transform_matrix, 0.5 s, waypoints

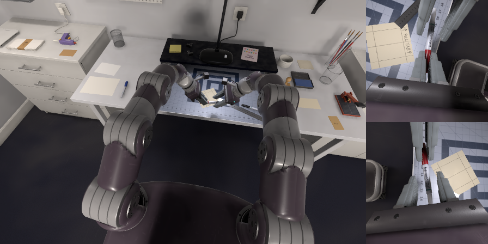R 620 -59 100, 6 61 -79, 96 17 21, 40. L 613 2 98, 9 -58 -81, -99 -16 1, 12. Camera 15 12 786, 55 9 -83, 17 -99 0
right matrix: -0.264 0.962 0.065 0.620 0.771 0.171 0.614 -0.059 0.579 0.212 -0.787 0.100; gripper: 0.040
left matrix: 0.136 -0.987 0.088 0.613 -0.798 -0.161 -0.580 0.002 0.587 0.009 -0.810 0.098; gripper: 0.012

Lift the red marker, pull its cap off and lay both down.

right matrix: -0.263 0.963 0.065 0.620 0.771 0.170 0.614 -0.058 0.580 0.211 -0.787 0.098; gripper: 0.030
left matrix: 0.136 -0.987 0.088 0.613 -0.798 -0.161 -0.581 0.002 0.587 0.009 -0.809 0.098; gripper: 0.000
